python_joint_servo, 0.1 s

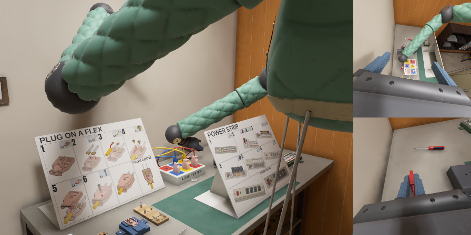R joints 34 53 -67 79 22 -105 -46, 630 -667 54, -26 -81 -52, -96 26 8, 13. L joints 59 -2 -50 80 89 -86 131, 730 -334 528, -39 -68 -62, -88 48 2, 110. Torso joints 944. Base. Camera 74 627 517, 46 -86 -21, -88 -47 0
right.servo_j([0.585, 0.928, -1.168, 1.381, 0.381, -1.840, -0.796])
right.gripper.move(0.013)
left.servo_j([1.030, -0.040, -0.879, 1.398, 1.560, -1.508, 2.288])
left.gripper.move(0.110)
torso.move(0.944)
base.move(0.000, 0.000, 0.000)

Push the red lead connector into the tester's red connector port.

right.servo_j([0.598, 1.003, -1.180, 1.533, 0.426, -1.730, -0.985])
right.gripper.move(0.000)
